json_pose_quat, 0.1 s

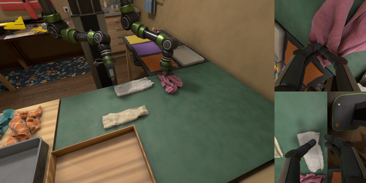R 409 47 102, 0 0 -100, -100 -3 0, 21, tips 0 -20 145, 12 19 147, -12 19 147. L 458 446 51, -21 39 -90, 43 -79 -44, 0, tips 0 5 147, 12 -6 148, -12 -6 148. Base. Camera 1090 9 600, -68 21 -70, 33 94 -4
{"right": {"position": [0.409, 0.047, 0.102], "rotation": [0.002, -0.716, 0.698, -0.001], "gripper": 0.021, "thumb": [0.000, -0.020, 0.145], "index": [0.012, 0.019, 0.147], "middle": [-0.012, 0.019, 0.147]}, "left": {"position": [0.458, 0.446, 0.051], "rotation": [0.218, -0.944, -0.241, 0.054], "gripper": 0.000, "thumb": [0.000, 0.005, 0.147], "index": [0.012, -0.006, 0.148], "middle": [-0.012, -0.006, 0.148]}, "base": [0.000, 0.000, 0.000]}

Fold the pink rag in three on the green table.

{"right": {"thumb": [0.000, -0.019, 0.145]}, "left": {"position": [0.458, 0.447, 0.069], "rotation": [0.189, -0.946, -0.260, 0.048], "thumb": [0.000, -0.025, 0.127], "index": [0.012, 0.018, 0.134], "middle": [-0.012, 0.018, 0.134]}}
